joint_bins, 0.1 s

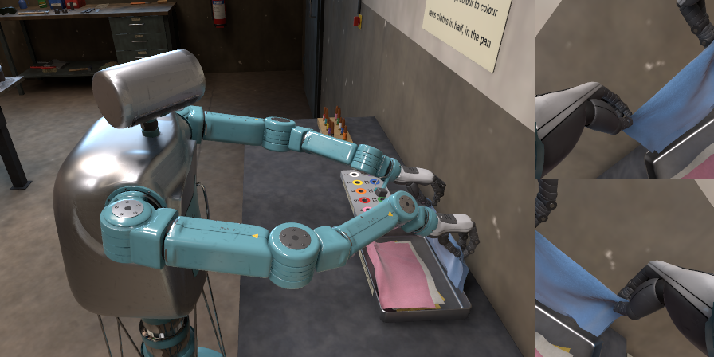R joints 89 13 -86 51 31 -44 62, 774 -115 172, 42 0 -91, 91 0 42, 0, tips 14 34 124, 20 47 124, 5 47 125. L joints 85 9 -77 54 23 -51 62, 760 79 171, 42 0 -91, -91 -1 -42, 5, tips 16 -48 122, 21 -61 124, 4 -74 124. Torso joints 313. Base. Camera 318 -861 846, 1 85 -52, 100 -2 -3

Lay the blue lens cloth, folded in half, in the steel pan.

128 128 128 128 128 128 128 1 128 128 128 128 128 128 128 128 128 128 128 128 128 128 128 128 0 128 128 128 128 128 128 128 128 128 128 128 128 128
